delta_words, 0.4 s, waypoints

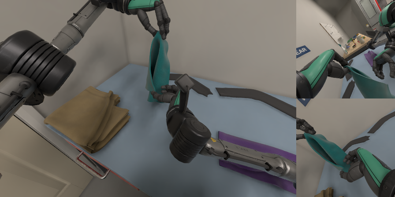R 33 251 315, -60 28 75, 79 11 60, 32, tips 15 23 124, 21 70 125, 4 70 125, -13 71 121, -28 73 109. L 43 98 417, 49 85 -21, -78 53 33, 0, tips 18 -39 125, 21 -52 126, 8 -49 125, -12 -47 122, -28 -49 109. Base. Head 8 30. Camera 1223, -2 67 74, 100 3 0

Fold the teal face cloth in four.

R left 18 down 8 away 22 tipaway 0t500500500i500500500l500500500 L down 1 away 1 tipaway 0t503456473i497529485m497511493r500500500l500500500 B500500500
